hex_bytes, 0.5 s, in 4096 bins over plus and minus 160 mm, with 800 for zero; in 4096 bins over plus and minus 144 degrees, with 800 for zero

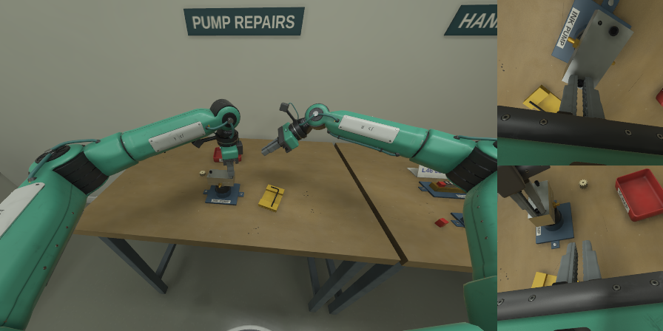R 63 341 520, -75 65 7, 10 0 100, 8. L -64 383 451, 1 100 0, -22 0 98, 8. Camera 1323, 0 62 78, 100 0 0

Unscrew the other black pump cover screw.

800800800800800800EAE8037FE7FC8018019BAC9B
